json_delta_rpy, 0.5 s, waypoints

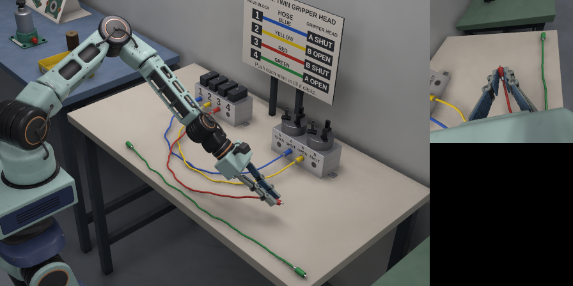R 556 -371 78, 35 -68 -65, -91 -42 -5, 14. Base. Camera -407 -1231 1156, 54 62 -57, 75 -66 0

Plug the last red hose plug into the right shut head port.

{"arm": {"position": {"x": 92.1, "y": 31.0, "z": 4.9}, "rotation": {"roll": 1.0, "pitch": -1.8, "yaw": 32.4}, "grip": 0.00}, "base": {"forward": 0.2, "left": 0.0, "turn_left": 0.0}}
